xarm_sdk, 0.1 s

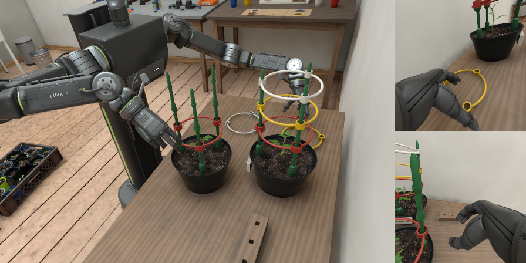R 491 -241 303, 11 39 -92, 97 -24 2, 39, tips 12 13 105, 20 65 106, 5 65 105, -8 34 55, -18 32 50. L 598 332 68, -16 -39 -91, -92 39 0, 81, tips 13 10 104, 20 -87 105, 5 -88 105, -8 -34 57, -18 -33 52. Base. Camera 912 -576 737, -55 56 -62, 77 63 -11
right.set_servo_cartesian([490.7, -240.8, 303.4, 179.0, -23.7, 76.3])
right.set_gripper_position(410)
right.move_thumb(12.3, 13.5, 104.6)
right.move_index(19.9, 64.8, 105.7)
right.move_middle(4.8, 65.1, 105.3)
right.move_ring(-8.3, 34.3, 55.1)
right.move_little(-18.0, 32.4, 50.3)
left.set_servo_cartesian([598.0, 332.0, 67.6, -179.9, -25.0, -112.9])
left.set_gripper_position(850)
left.move_thumb(12.7, 9.7, 103.5)
left.move_index(19.8, -87.1, 104.8)
left.move_middle(5.3, -88.4, 105.3)
left.move_ring(-8.2, -33.6, 57.0)
left.move_little(-18.1, -32.7, 51.5)
base.move(0.0, 0.0, 0.0)

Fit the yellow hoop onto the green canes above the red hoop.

right.set_servo_cartesian([490.7, -240.6, 303.4, 179.0, -23.8, 76.4])
right.set_gripper_position(411)
right.move_thumb(12.3, 13.6, 104.6)
right.move_middle(4.8, 65.2, 105.3)
right.move_ring(-8.4, 34.3, 54.2)
right.move_little(-17.8, 32.5, 50.5)
left.set_servo_cartesian([596.2, 331.6, 42.8, -179.9, -25.0, -112.9])
left.set_gripper_position(657)
left.move_thumb(12.7, -1.3, 104.5)
left.move_index(19.8, -73.1, 105.8)
left.move_middle(5.3, -76.4, 105.3)
left.move_ring(-7.9, -33.7, 55.4)
left.move_little(-17.2, -32.9, 50.6)
